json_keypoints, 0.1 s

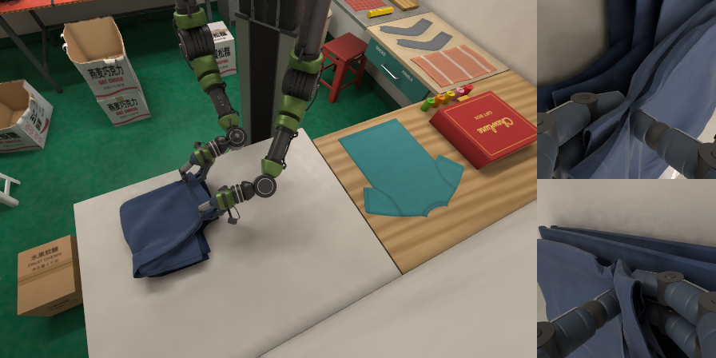R 464 -12 56, 64 -30 -70, -57 42 -71, 1, tips 0 -7 142, 12 11 145, -12 11 145. L 540 116 56, 48 -53 -70, 57 -42 71, 0, tips 0 6 141, 12 -9 145, -12 -9 145. Base. Camera 733 429 865, -46 -20 -87, -48 87 5
{"right": {"points": [386.2, 24.7, 140.5, 469.4, -16.2, 63.6, 457.7, -7.4, 49.0], "thumb": [0.0, -7.0, 142.0], "index": [11.5, 10.5, 144.8], "middle": [-11.5, 11.1, 145.3]}, "left": {"points": [482.4, 179.2, 139.4, 545.8, 111.4, 62.8, 534.5, 119.8, 48.6], "thumb": [0.0, 6.3, 141.2], "index": [11.5, -9.4, 144.6], "middle": [-11.5, -8.7, 144.8]}, "base": [0.0, 0.0, 0.000]}

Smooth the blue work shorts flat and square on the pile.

{"right": {"points": [386.8, 24.3, 143.1, 469.6, -16.5, 65.7, 458.2, -8.0, 51.6], "thumb": [0.0, 15.4, 128.6], "index": [11.5, -9.1, 135.0], "middle": [-11.5, -8.9, 135.0]}, "left": {"points": [483.6, 178.4, 142.6, 547.0, 110.5, 66.0, 535.7, 118.9, 51.8], "thumb": [0.0, -14.1, 129.2], "index": [11.5, 9.5, 135.4], "middle": [-11.5, 10.2, 134.9]}, "base": [0.1, -0.1, 0.000]}
